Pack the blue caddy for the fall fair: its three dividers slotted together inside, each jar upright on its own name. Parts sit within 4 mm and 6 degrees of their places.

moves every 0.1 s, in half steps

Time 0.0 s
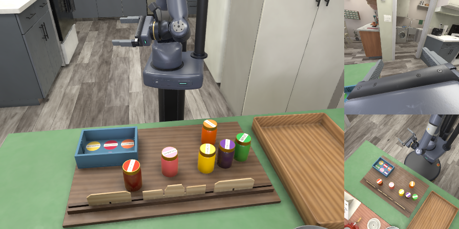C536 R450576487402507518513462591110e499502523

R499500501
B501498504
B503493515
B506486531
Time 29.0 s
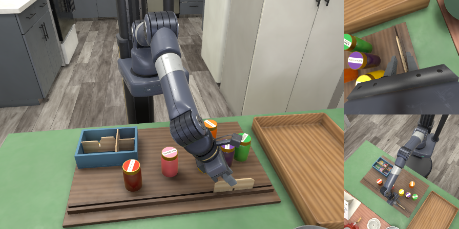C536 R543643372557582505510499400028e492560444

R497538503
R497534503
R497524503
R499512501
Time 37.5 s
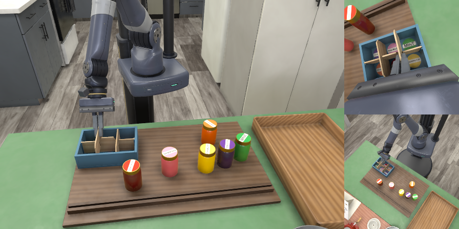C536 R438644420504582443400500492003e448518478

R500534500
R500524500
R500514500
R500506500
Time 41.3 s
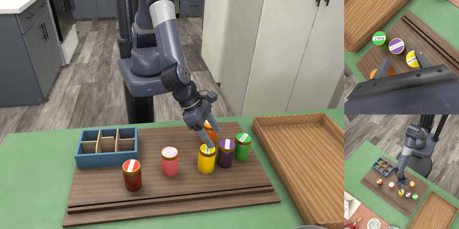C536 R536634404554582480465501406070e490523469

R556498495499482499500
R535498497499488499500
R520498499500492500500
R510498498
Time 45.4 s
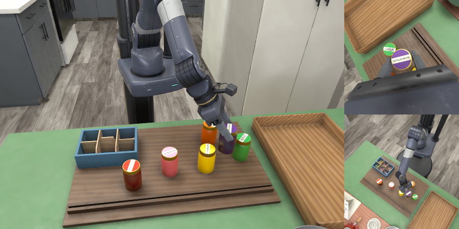C536 R546627403556582487476501403053e492521471

R436434504500510500500
R413458507499514499500
R401480507499516499500
R396496507500516500500
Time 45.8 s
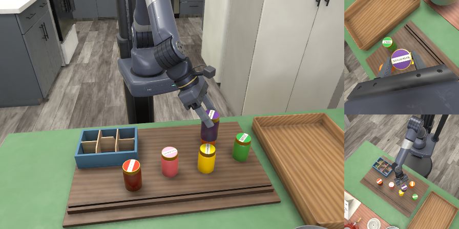C536 R531615404555581482468500405053e483514479

R396506507500516500500
R394510509500516500500
R396512510500516500500
R396512507501516501500
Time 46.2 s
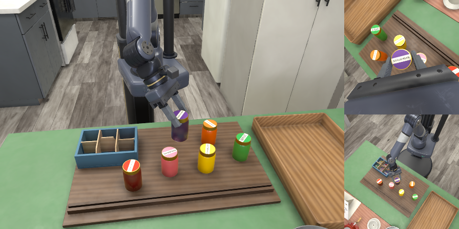C536 R508617406553581475457500410053e474511482

R396510507501516501500
R396510507499516501500
R397512509499516501500
R400512509500516500500
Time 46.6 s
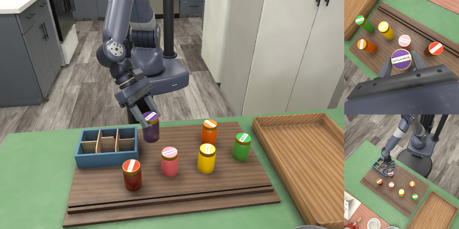C536 R483620408548582468445500417053e465511484

R407512510500516500500
R424508506500512500500
R445504504500508500500
R466502501500506500500
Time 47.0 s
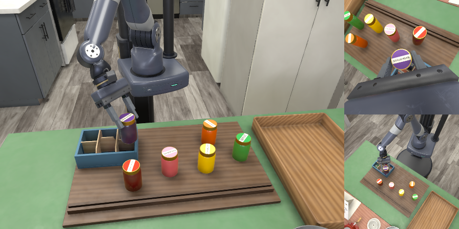C536 R466622410545581464437500422053e458512484

R479500502
R489500503500502500500
R494500503
hold
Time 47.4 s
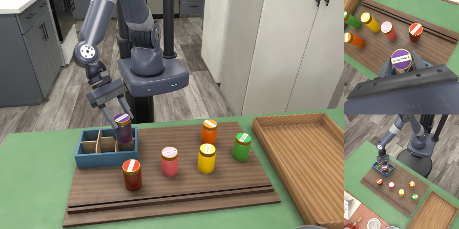C536 R463623410545582463436500423053e457512484

hold
R500496500
hold
R499498501
R501504501
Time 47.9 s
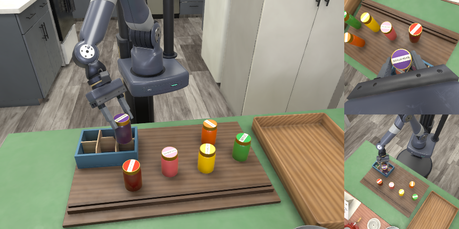C536 R463623410544582463436500423053e457512484

R503514500
R504532498
R501550499
R500558500
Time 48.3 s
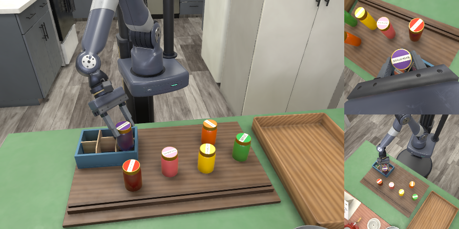C536 R463632409545582463436500423053e455515479

R500556500
R500542503
R500530503
R499518501
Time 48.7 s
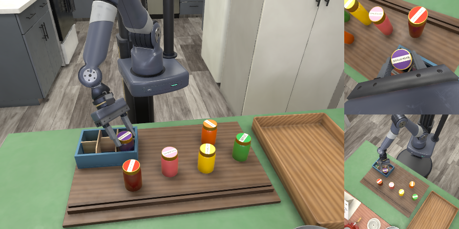C536 R463641409544582463436501424053e453521472

R500508500
hold
hold
R499498501
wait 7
R500498500500500500517
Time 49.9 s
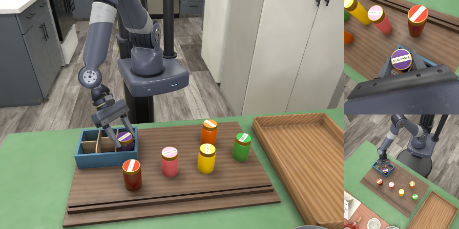C536 R463641409545582463436501424053e452521472

hold
hold
R500500503
hold
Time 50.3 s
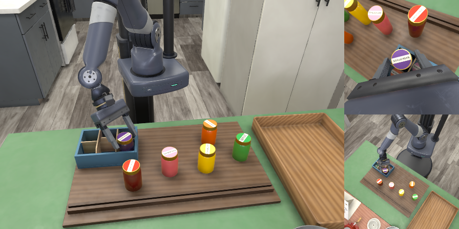C536 R463641409545582463436501423070e452521472

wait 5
R501500501
hold
hold
R500498500
R500492500
R501484501
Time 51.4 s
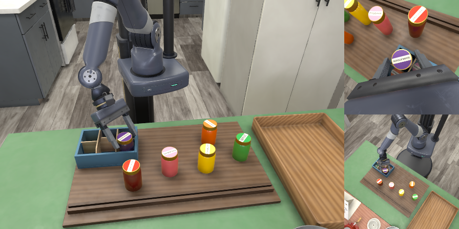C536 R463640409545582463436501423070e453521472

R504468501
R511456497500498503500
R538464486
R565482473500498500500
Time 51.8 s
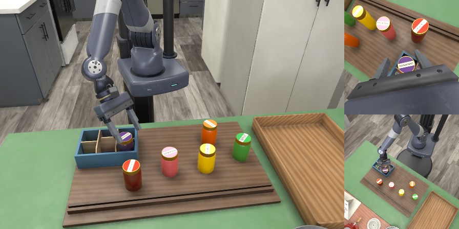C536 R469633407544582464437500423070e457517476

R585494464500496500500
R593502463500496500500
R593504463500496500500
R586504465500496500500
